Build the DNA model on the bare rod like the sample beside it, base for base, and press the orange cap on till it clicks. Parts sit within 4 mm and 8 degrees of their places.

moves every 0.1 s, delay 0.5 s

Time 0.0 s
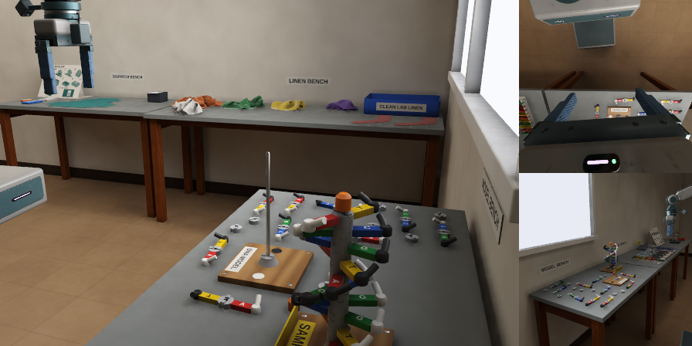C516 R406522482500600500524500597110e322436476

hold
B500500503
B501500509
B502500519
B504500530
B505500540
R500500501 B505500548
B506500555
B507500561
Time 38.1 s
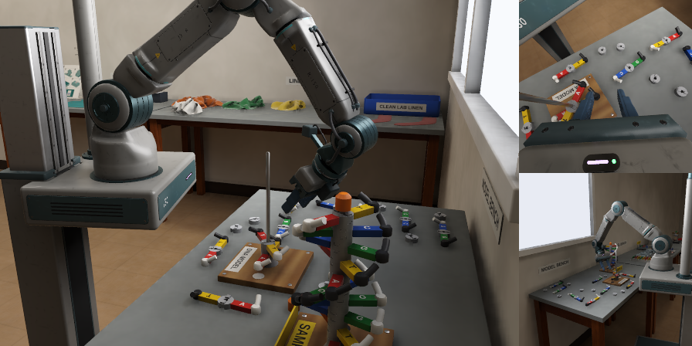C516 R515587498457576549575500566043e491471491

R478519538500507500500
R484518529500505500500
R490515518500503500500
R495512508500502500500
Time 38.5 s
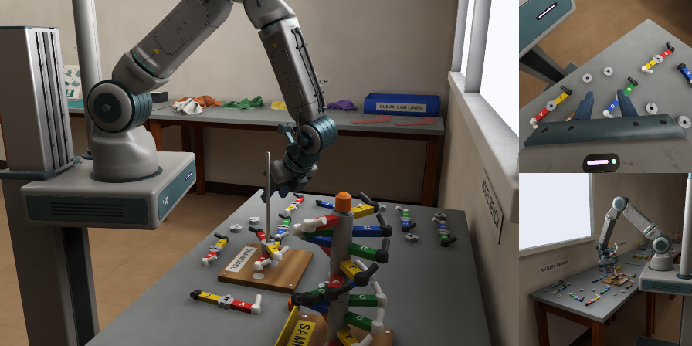C516 R503592523465576554584500554043e489466498

R498507502
R500502500
hold
hold
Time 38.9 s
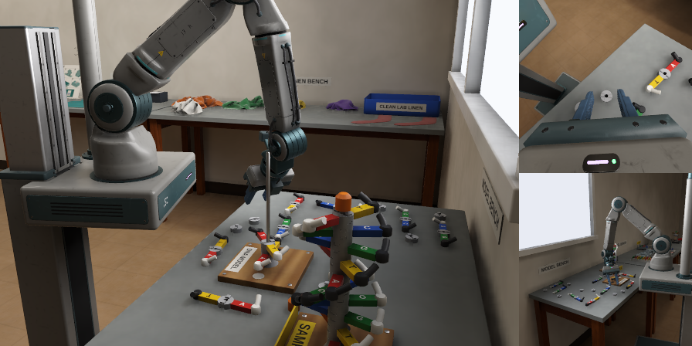C516 R494600538470576557589500546043e492470499

hold
R500513500
R500525500
R500527500e517524495
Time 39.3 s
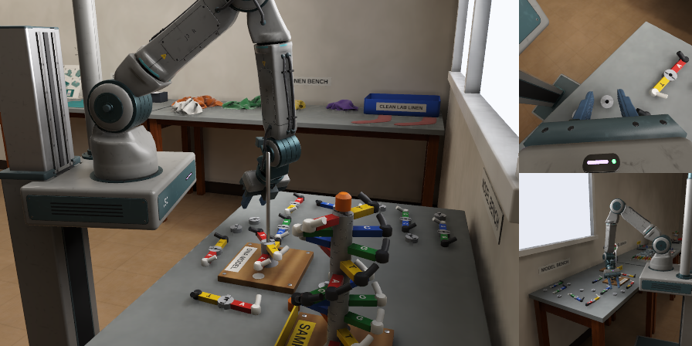C516 R494603539470576558589500545043e493471499

R500520500e513519497
R500511500500500499500e507510498
R500504500
hold
hold
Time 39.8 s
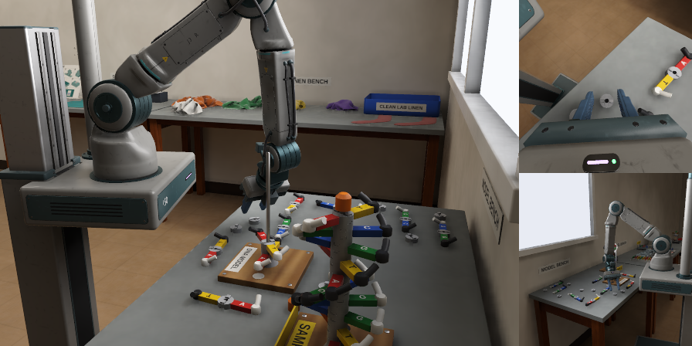C516 R494609539470576558589501545043e499479497

R500500500500500500460
R500500500500500500460
R500500500500500500471
hold
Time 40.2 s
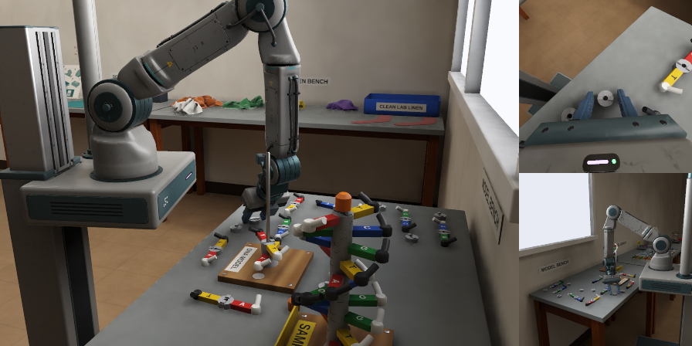C516 R494613539471576558589500545043e500481496

hold
hold
R500487499
R500473496500499500500
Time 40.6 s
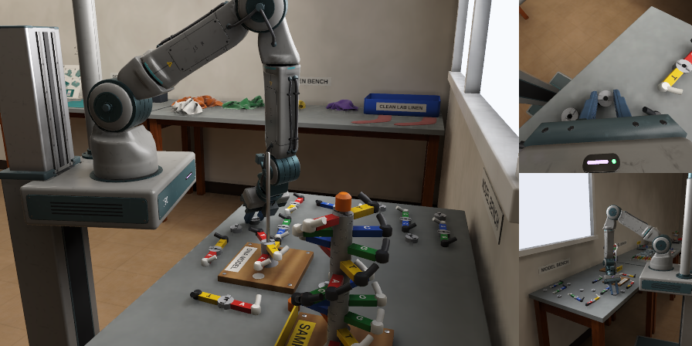C516 R494613540471576558589500545028e500481496

R500460487500496500500
R500452477500493500500
R500447468500491501500
R499446462500490501500
R500446458500489501500
R500447456500488501500
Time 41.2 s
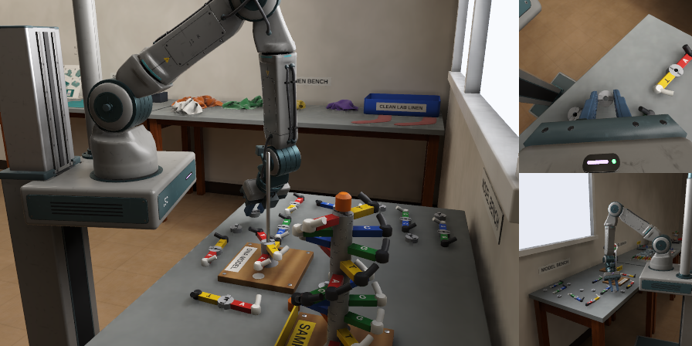C516 R494603537470576557588499547028e494472499

R500449455500487501500
R501451454500487501500
R503453451500487501500
R504456449500487501500
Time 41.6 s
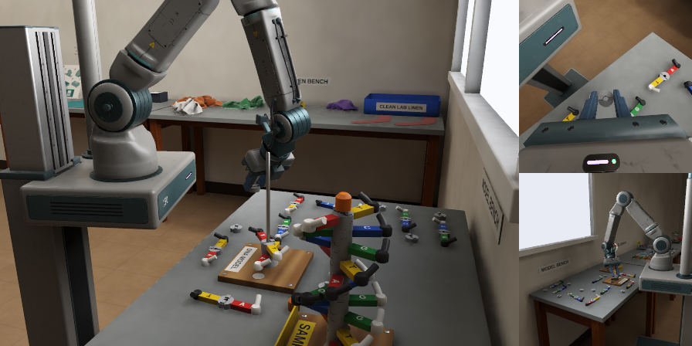C516 R494581522462576552581499559028e478456500

R507462448500487500500
R510471450500487500500
R513483456500488501500
R514493464500490501500
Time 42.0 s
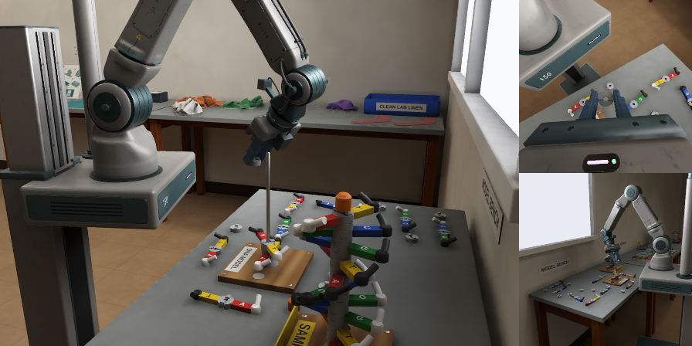C516 R495560503453576545569500573028e467449498

R511500476500493501500
R507502485500495500500
R504502494
R502501498
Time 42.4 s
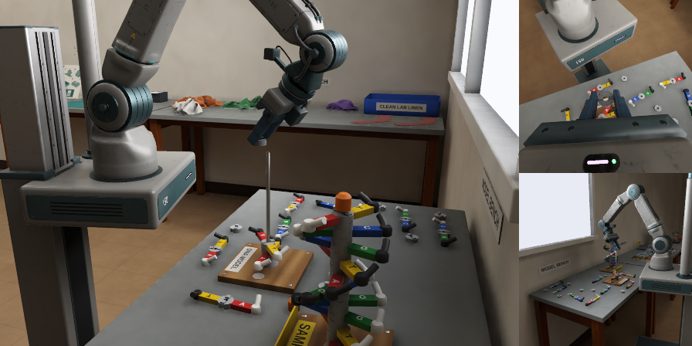C516 R498547482446576535554499584028e467450494

hold
hold
hold
R498501501499502500500
